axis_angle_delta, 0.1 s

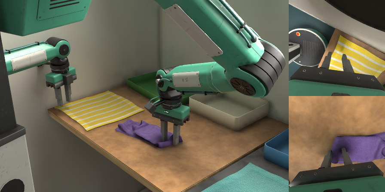R 405 -164 19, -1 1 -100, -1 100 1, 32. L 374 293 49, 1 -1 -100, 100 4 1, 34. Base. Camera -484 -729 639, 73 55 -41, 59 -81 -2

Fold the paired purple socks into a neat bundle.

right position: -0.1 0.4 -0.3; rotation: -0.97 0.25 0.00 0.5; gripper: 2.2
left position: 0.0 0.0 0.0; rotation: 0.37 0.04 -0.93 0.2
base: 0.0 0.0 0.0
